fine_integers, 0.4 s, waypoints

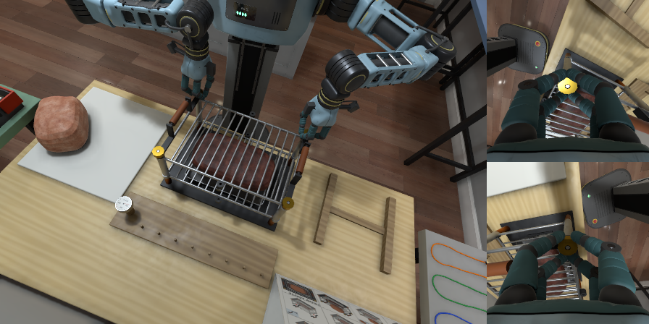R 338 -131 202, 0 0 -100, -93 36 0, 7, tips 19 -11 131, 19 12 130, -19 5 130, -19 -7 130. L 409 209 203, 0 0 -100, 97 25 0, 0, tips 19 5 130, 19 -8 130, -19 -7 130, -19 7 130. Base. Camera 858 11 744, -50 4 -87, -15 98 13
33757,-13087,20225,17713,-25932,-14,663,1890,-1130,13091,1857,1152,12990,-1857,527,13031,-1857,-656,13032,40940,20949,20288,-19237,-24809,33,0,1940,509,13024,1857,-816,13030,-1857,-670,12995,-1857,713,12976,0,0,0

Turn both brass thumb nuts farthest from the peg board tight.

33686,-13091,20271,934,-31394,6,0,1870,-276,12723,1857,247,12599,-1857,-654,12495,-1857,428,12495,40882,20885,20327,-29678,-10408,73,9,1902,-174,12708,1857,260,12538,-1857,364,12502,-1857,-283,12476,-2,-7,-3
